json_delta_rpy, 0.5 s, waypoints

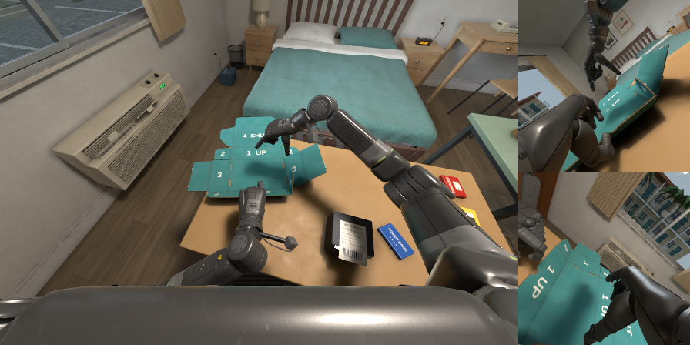R 507 -51 936, 2 15 -99, 17 97 15, 71, tips 16 -12 123, 16 105 124, 6 43 74, -10 40 66, -22 39 60. L 339 0 881, 54 1 -84, -84 9 -54, 13, tips 17 -27 107, 17 -65 108, 7 -44 69, -10 -40 61, -21 -39 56. Base. Head 0 54. Camera 71 -2 1410, 57 0 -82, 0 -100 0

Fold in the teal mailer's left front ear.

{"right": {"position": {"x": 11.3, "y": 29.1, "z": -52.7}, "rotation": {"roll": -6.4, "pitch": 0.9, "yaw": 1.7}, "grip": 0.75, "thumb": {"thumb_x": 0.7, "thumb_y": -0.2, "thumb_z": 0.1}, "index": {"index_x": 0.2, "index_y": 1.2, "index_z": -0.6}, "middle": {"middle_x": 0.0, "middle_y": 0.0, "middle_z": 0.1}, "ring": {"ring_x": -0.1, "ring_y": 0.1, "ring_z": -0.2}, "little": {"little_x": 0.4, "little_y": 0.5, "little_z": -0.4}}, "left": {"position": {"x": 9.9, "y": 83.1, "z": 10.0}, "rotation": {"roll": 6.1, "pitch": -4.6, "yaw": -10.7}, "grip": 0.28, "thumb": {"thumb_x": -0.8, "thumb_y": 9.2, "thumb_z": -0.1}, "index": {"index_x": -1.5, "index_y": -11.5, "index_z": -0.1}, "middle": {"middle_x": 0.0, "middle_y": 1.0, "middle_z": 5.0}, "ring": {"ring_x": -0.3, "ring_y": -0.2, "ring_z": 3.3}, "little": {"little_x": -0.2, "little_y": 0.1, "little_z": 3.9}}, "base": {"forward": -0.1, "left": 0.0, "turn_left": 0.0}}
